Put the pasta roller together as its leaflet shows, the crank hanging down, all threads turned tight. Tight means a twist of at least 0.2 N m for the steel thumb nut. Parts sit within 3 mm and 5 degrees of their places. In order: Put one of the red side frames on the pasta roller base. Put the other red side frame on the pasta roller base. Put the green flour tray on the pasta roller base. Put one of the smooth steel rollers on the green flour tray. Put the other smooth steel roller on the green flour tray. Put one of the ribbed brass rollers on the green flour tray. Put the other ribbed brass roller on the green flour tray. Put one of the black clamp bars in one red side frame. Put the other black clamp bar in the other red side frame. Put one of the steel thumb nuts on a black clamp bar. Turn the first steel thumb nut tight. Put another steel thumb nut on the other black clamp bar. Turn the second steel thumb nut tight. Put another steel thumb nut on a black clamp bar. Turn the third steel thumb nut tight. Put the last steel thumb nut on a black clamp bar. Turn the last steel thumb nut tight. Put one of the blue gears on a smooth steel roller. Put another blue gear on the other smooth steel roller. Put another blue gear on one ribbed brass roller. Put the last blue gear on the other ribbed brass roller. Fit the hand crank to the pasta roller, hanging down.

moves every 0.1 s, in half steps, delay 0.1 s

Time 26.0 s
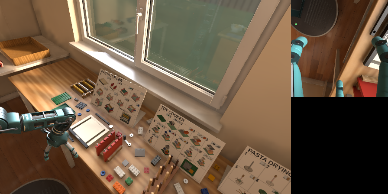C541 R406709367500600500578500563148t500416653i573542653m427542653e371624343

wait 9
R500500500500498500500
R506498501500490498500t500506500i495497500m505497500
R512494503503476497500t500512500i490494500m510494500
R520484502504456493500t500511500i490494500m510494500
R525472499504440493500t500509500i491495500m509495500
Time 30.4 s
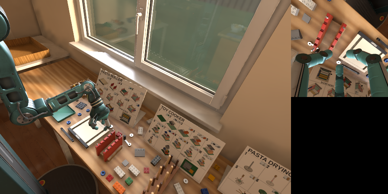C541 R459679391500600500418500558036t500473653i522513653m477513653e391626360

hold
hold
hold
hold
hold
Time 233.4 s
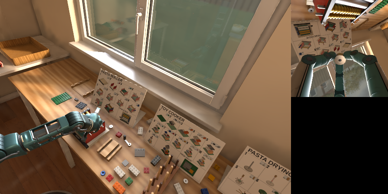C541 R446671399486551585429436528019t500483652i516509652m485509652e387627317

R475522492467430456500t501511495i486489492m512495494
R473526492467430454500t501511495i486489492m512495494
R473528492467430454500t501511495i486489492m512495494
R473530492467430454500t501511495i486489492m512495494
R473530492467430454500t501511495i486489492m512495494
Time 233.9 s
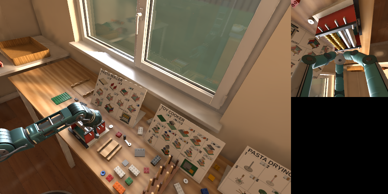C541 R439678396470580552405472489019t500483652i516509652m485509652e390626320

R471532494469430456500t501511495i486489492m512495494
R473534494469432456500t501511495i486489492m512495494
R475534492470436459500t501511495i486489492m512495494
R479532495475444466500t501511495i486489492m512495494
R482528496481456473500t501511495i486489492m512495494
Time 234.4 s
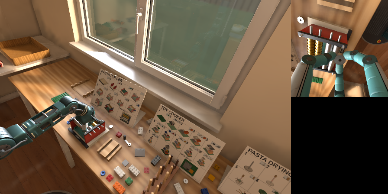C541 R432687393488599511423497436019t500483652i516509652m485509652e388626322

R488522497488470481500t501511495i486489492m512495495
R495514497492482488500t501511495i486489492m512496495
Rt501511495i486489492m512496494
R500500500t501511495i486489492m512495494
R500500500500500500500t501511495i487489492m512495494
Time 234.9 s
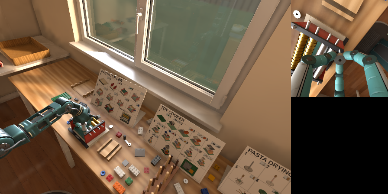C541 R431691392500600501437500422019t500483652i516509652m485509652e386626322

Rt501511495i486489492m512495494
Rt501511495i486489492m512496494
R500504500t501511495i487489492m512496494
R500508500t501511495i487489492m512496494
R502510502t501511495i487489492m512496495
R502510502t501511495i487489492m512496495
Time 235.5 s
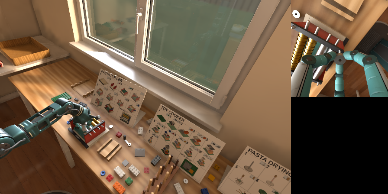C541 R431693392500600500437500422019t500483652i516509652m485509652e386626322

R500510500t501511495i487489492m511496495
R500510500t501511495i487489492m512496494
R500510500t501511495i487489492m512496494
R500510500500500498500t501511495i487489492m512496494
R500510500t501511495i487489492m511496495
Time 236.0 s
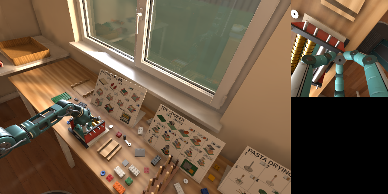C541 R431696393500600500437501422019t500483652i516509652m485509652e387626323

R500510500t501511495i487489492m511496495
R500510500t501511495i487489492m511496495
R500512500t501510495i487489492m512496495
R502496502t501511495i487489492m512496495
Rt501510495i487489492m512496495
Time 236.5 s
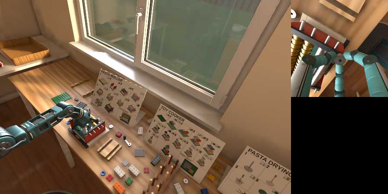C541 R431698393500600500437500422019t500483652i516509652m485509652e387626323

Rt501510495i486489491m512496494
Rt501510495i487489492m512496494
Rt501510495i487489492m512496494
Rt501510495i486489492m512496494
Rt501510496i487489493m512496495
